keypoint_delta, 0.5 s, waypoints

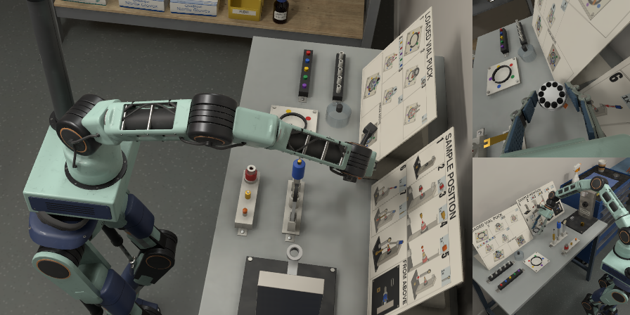R 326 1441 1186, 17 77 62, 96 0 -27, 68. Base. Camera 1536, 1 77 64, 100 -2 0

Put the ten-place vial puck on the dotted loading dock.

R436490615608499489542499419
